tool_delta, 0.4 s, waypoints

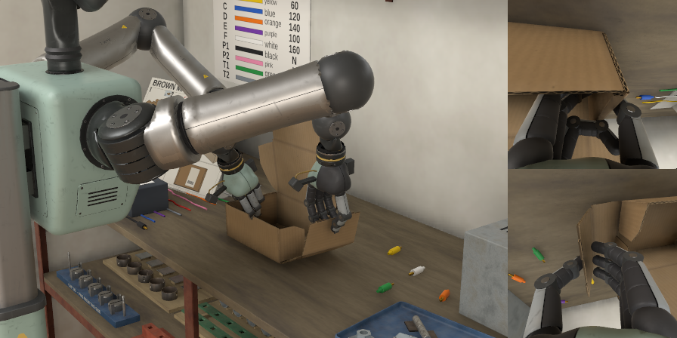R 153 621 1624, 2 98 20, -55 -16 82, 9, tips 0 -19 144, 23 8 146, 0 8 146, -23 7 144. L -11 694 1880, 30 90 33, -59 -10 80, 4, tips 0 16 148, 23 -6 142, 0 -6 147, -23 25 81. Base. Camera 1591, 0 30 96, 100 1 0

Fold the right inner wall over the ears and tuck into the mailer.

R462512488483483496549t500472499i500524501m500524501r500524502 L507500512502502500496t500487496i500503499m500507498r500498512 B500500500
